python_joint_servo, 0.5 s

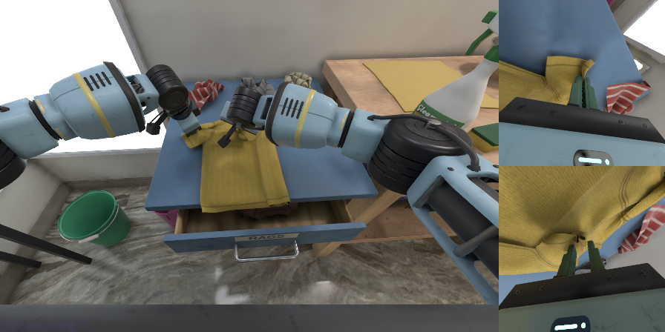R joints 111 4 -92 66 -134 62 -86, 705 30 151, 64 10 -76, 24 92 32, 22. L joints 115 29 -92 78 66 -71 -3, 684 185 150, 40 3 -92, 75 56 34, 3. Torso joints 353. Base. Head 0 52. Camera 208 0 568, 62 0 -79, 0 -100 0
right.servo_j([1.937, 0.074, -1.598, 1.145, -2.333, 1.082, -1.504])
right.gripper.move(0.022)
left.servo_j([2.010, 0.512, -1.607, 1.358, 1.159, -1.231, -0.044])
left.gripper.move(0.003)
torso.move(0.353)
base.move(0.000, 0.000, 0.000)
head.move(0.000, 0.906)

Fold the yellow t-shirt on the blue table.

right.servo_j([2.040, 0.183, -1.553, 1.365, -2.207, 1.242, -1.547])
left.servo_j([2.010, 0.511, -1.607, 1.359, 1.158, -1.231, -0.042])
left.gripper.move(0.000)
